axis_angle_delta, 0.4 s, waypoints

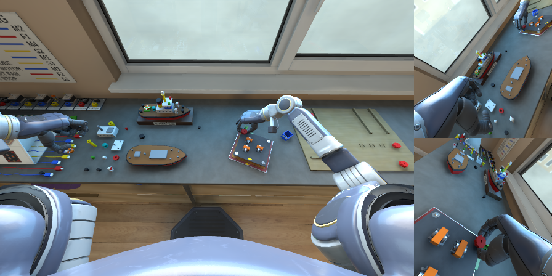R 518 -188 47, 1 1 -100, 40 91 1, 22, tips 11 29 123, 24 67 125, 7 66 125, -10 42 56, -22 41 51. L 344 420 232, 0 -1 -100, -88 48 0, 21, tips 17 -22 107, 17 -72 108, 6 -43 74, -10 -40 66, -21 -39 60. Base. Head 0 57. Camera 103 0 632, 54 0 -84, 0 -100 0

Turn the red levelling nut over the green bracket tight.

right position: -0.2 0.1 -0.1; rotation: 0.00 0.02 -1.00 12.1; gripper: 0.8; thumb: 1.0 0.9 -0.2; index: -0.1 -0.4 -0.1; middle: 0.0 -0.2 -0.1; ring: 0.0 0.1 -0.1; little: 0.0 0.0 0.0
left position: 0.0 0.0 0.0; gripper: 2.1; thumb: 0.0 0.0 0.0; index: 0.0 0.0 0.0; middle: 0.0 0.0 0.1; ring: 0.0 0.0 0.0; little: 0.0 0.1 -0.1
base: 0.0 0.0 0.0
